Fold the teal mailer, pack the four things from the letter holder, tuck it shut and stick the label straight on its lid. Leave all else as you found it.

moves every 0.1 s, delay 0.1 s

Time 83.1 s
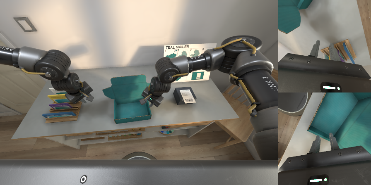C552 R514633331480598509423478560030e585545329 L423620333494597524434514426032e377522306 E500553

R493503490489516508500 L456498521494482493500e471516474
R493504490490516508500 L455500523494482493500
R493504490490516508500 L455501525494483493500
R494504490490516508500 L455501526494483493500
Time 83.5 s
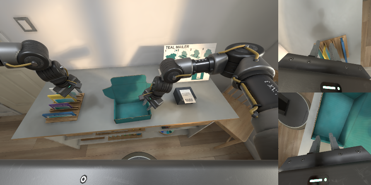C552 R512634328472596501438481576030e591550328 L409619339498599515452513413032e365527295 E500553

R493503490489516509500 L456501526494482493500
R493503491490516509500 L455501526494482493500
R493503490490515508500 L455501526495483493500
R493503491490515508500 L456501525495483493500
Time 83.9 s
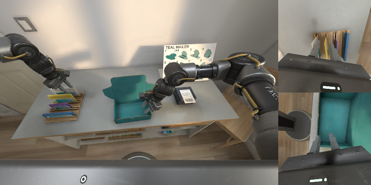C552 R509635323459591495461488591030e597557325 L388619351507600506479508403032e363530293 E500553

R493503491489516508500 L456501525495483494500e518505522
R494503492490515508500 L458501524494483494500e525508529
R497502494493510505500 L472500518497489497500e523506524
L488500509499495499500
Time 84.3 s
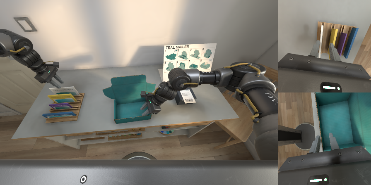C552 R506636320448585492482498598030e602565322 L371620360516599501502501400032e369532301 E500553

hold
R499499499
L500500499
hold
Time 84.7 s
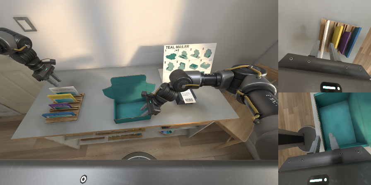C552 R506636319447584492486501599030e603566321 L368619363517598501507500400032e372533304 E500553

hold
R501500499 L501499500
R501499498 L501499499
hold
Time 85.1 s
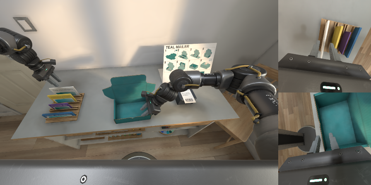C552 R505636319447584492486501599030e603566321 L368620362517599501507500400032e372533303 E500553

hold
hold
R501508499 L499518500500498500500
R501515497 L499535499500497500500
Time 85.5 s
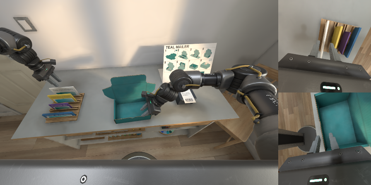C552 R506636318447584492485501599030e603566321 L368619362517599501507500400032e372533303 E500553

R501520496 L499542498500497500500
R500519497501500501500 L499533500
R501519496 L500519500
R502517496 L501507500
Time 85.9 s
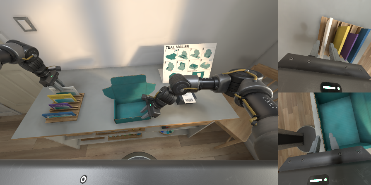C552 R506643317446584492485500599030e604571319 L368633362517599501510500401032e372541304 E500553

R502511497 L501500500
hold
hold
hold
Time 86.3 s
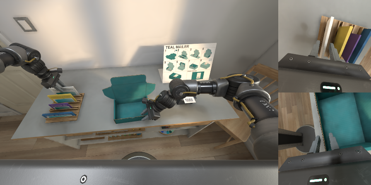C552 R506647316446584492486500599030e604575318 L368635362517599502510500400032e371543304 E500553

hold
hold
hold
R500499499 L500499499
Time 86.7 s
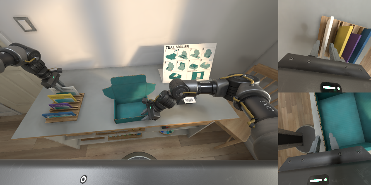C552 R506647316446584492486500599030e604574318 L368635362517599502510500400032e372543304 E500553

hold
hold
hold
R500500500500500500470 L500500500500500500468
hold
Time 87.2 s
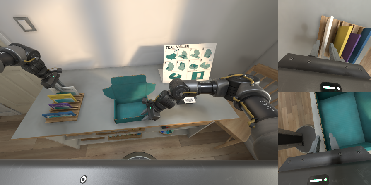C552 R506647316446584492486500599030e604574318 L368635362517599502510500400032e371542304 E500553

hold
hold
hold
hold
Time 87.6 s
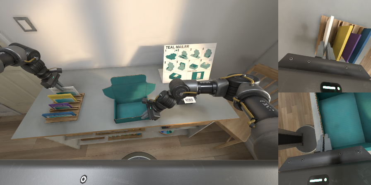C552 R506647316446584492485499599003e604574318 L367635362517599502510500401007e371543304 E500553

L500496500
L500480500
L502462500
R501502500 L512451500
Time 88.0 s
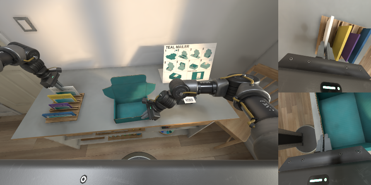C552 R506647316446584492485500599003e604574318 L367632362517599502510500401006e371541304 E500553

R501503500 L523450501
L533453502
L539456501e502471495
R501504499 L542467493501500500500
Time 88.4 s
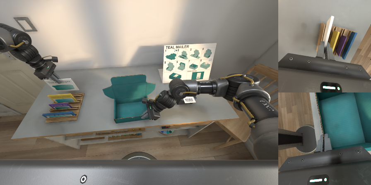C552 R506647317446584493485499599003e604575318 L373615363517599502510500401006e370530302 E500553

L544478483502500500500
L545492472504499500500
L546499466504499500500
L547504463504499499500
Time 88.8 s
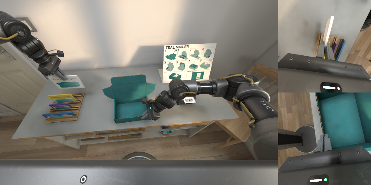C552 R506648317446584493485499599003e604575318 L392604357516599505511504401006e366524295 E500553

L548504463504499499500e489503486
L549505462505498500500e494501492
L549504462505498500500e500498499
L550504464505499500500
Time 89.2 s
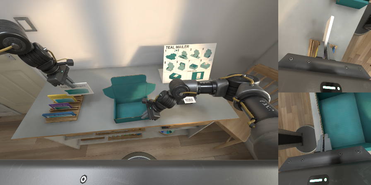C552 R506647317446584493486499599003e604575318 L408605344515598511512509401006e361526289 E500553

L550505468504499500500
L552506476505499500500
L554506485505500500500
L558507495506500500500
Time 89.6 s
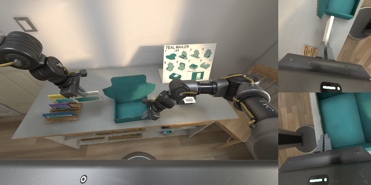C552 R506647317446584493486499599003e604575318 L428606331514597519514517402006e366525296 E500553

L559507503507500501500e560492548
L560507509508500501500e568492546
L560507510508500501500e572496541
L560507511508500500500e575500534
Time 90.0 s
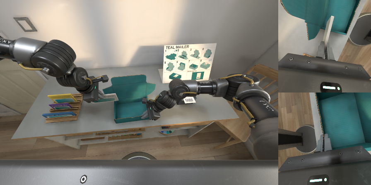C552 R506648316446584493486499599003e604575318 L453610330513595529514527405006e389522314 E500553

L561507511508500501500e580493527
L560508511508501501500e582489518
L556511510508501501500e576496512
L541522508507500501500e557515510
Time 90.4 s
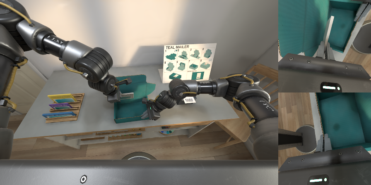C552 R506647316446584493486499599003e604575318 L477613334511591539513537408006e420520326 E500553

L526536506505500500500e540532509
L512548505504500500500
L506550505504500500500
L502541503
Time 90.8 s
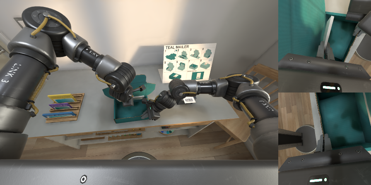C552 R506648317446584493485499599003e604575318 L489623337511589545513544411006e438530329 E500553

L500528502
L498514501501500500500
L498506501
hold
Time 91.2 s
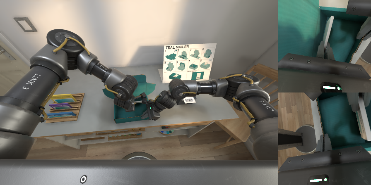C552 R506648316446584493486499599003e604575318 L491638338511587548513547413006e440542330 E500553

hold
hold
hold
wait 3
L500505500494500500540
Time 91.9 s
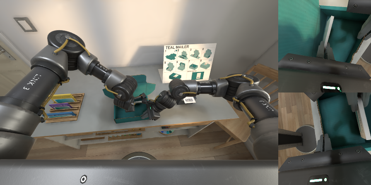C552 R506648316446584493486499599003e604575318 L490638338510587548513547413006e440542330 E500553

L501511498488501499540
L502519490485501498540e481511500
L503526482485501497539
L503534478483500497500
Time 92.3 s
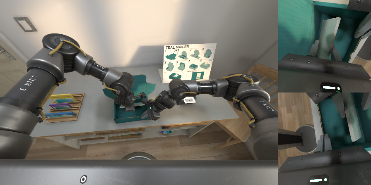C552 R506647316446584493486499599003e604575318 L491643336512593535513533407045e435544330 E500553

L503535480482500497500
L502529484486500498500
L501516487491500499500
L501487492
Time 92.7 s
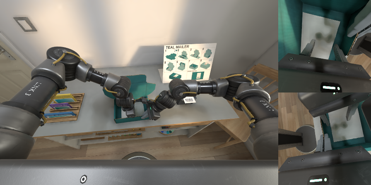C552 R506647316446584493486499599003e604575318 L492655328515598515514513402062e430555329 E500553

L500461496e497467503
Re501504498 L497445499e493453502
Re500500500 L489449499499500500500e487456499
L474462498
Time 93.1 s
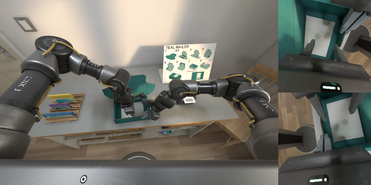C552 R506647316446584493485499599003e604575318 L491641327516598513514511402062e428546330 E500553

L458475498498501500500
L447484497
L443487496498501500500
L442488496e439488477
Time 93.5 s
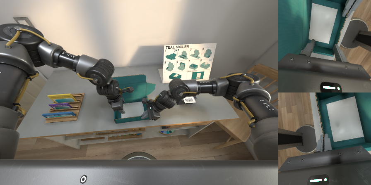C552 R506647316446584493485499599003e604574318 L474631325516598511513509401062e412536327 E500553

L443488496498500500500e439488472
L443488496498501500500e440489467
L443489497498501500500e442492463
L444490500498501500500
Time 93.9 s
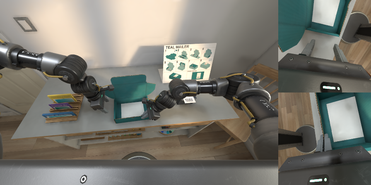C552 R506647316446584493485499599003e604574318 L451626323517598509512507401062e388532316 E500553

L444491502498500500500
L445493507498500500500
L444494512
L446497516498501501500e473499468
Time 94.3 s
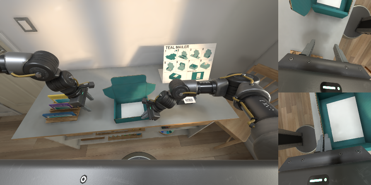C552 R506648317446584493486499599003e604574318 L429623325517598506512504401062e368531299 E500553

L446499520e480500474
L446500523e485501479
L446500524499500500500e488502483
L446500523e492502488
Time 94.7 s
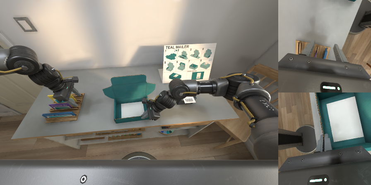C552 R506647316446584493486499599003e604574318 L410622331517598505511503401062e359531288 E500553

L446500523499500500500e496501494
L447500523499500501500e500501500
L447500524e503498504
L447500524e507503511
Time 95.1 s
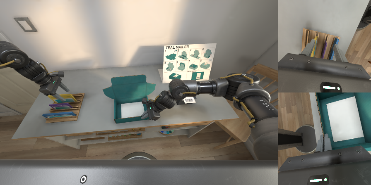C552 R506648317446584493486499599003e604574318 L389622340518598503510501401062e356532285 E500553

L449500523499500501500e508507514
L467501514e507506512
L487501506
hold
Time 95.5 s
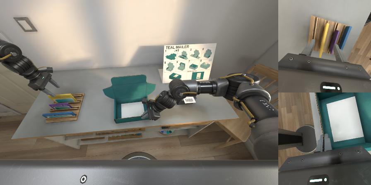C552 R506648316446584493486499599003e604574318 L370622348518598501510500401062e359534289 E500553

hold
hold
L500500501
L501503501500501500470
L502518501
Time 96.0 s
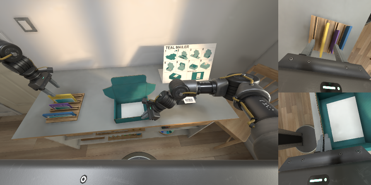C552 R506648316446584493486499599003e604574318 L369622348517599502510500401062e359534289 E500553

L503534501
L501539501500500499500
L500533501
L500519501
